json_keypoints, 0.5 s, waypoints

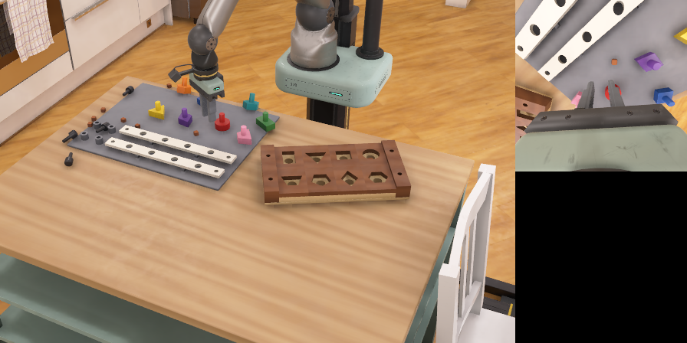R 482 -131 85, 0 2 -100, -53 -85 -2, 25. Camera 1871 694 1098, -72 -35 -60, -43 90 -1
{"arm": {"points": [481.8, -132.8, 204.7, 494.2, -111.5, 85.1, 470.3, -149.8, 84.4]}}

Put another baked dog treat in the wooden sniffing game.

{"arm": {"points": [488.2, -175.2, 191.1, 502.2, -155.6, 71.4, 474.7, -191.4, 70.8]}}
